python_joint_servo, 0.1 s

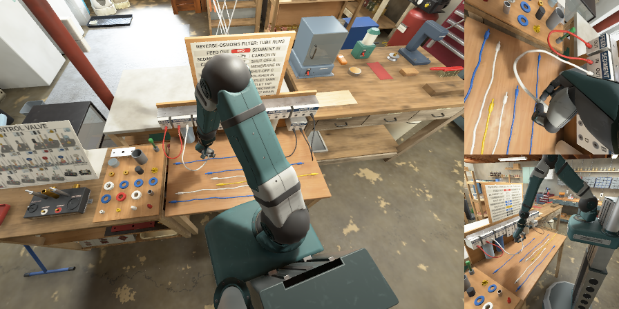R joints -15 42 117 4 -31, 490 110 198, -18 -37 -91, 69 62 -39, 2, tips 18 34 106, 18 57 108, 7 45 63. Torso joints 843. Base. Head -18 58. Camera 5 152 980, 50 -16 -85, -31 -95 0
arm.servo_j([-0.262, 0.739, 2.046, 0.078, -0.549])
arm.gripper.move(0.002)
arm.move_thumb(0.018, 0.034, 0.106)
arm.move_index(0.018, 0.057, 0.108)
arm.move_middle(0.007, 0.045, 0.063)
torso.move(0.843)
base.move(0.000, 0.000, 0.000)
head.move(-0.314, 1.017)

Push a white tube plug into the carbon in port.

arm.servo_j([-0.278, 0.826, 1.737, 0.420, -0.801])
arm.gripper.move(0.000)
arm.move_thumb(0.020, 0.051, 0.096)
arm.move_index(0.022, 0.042, 0.097)
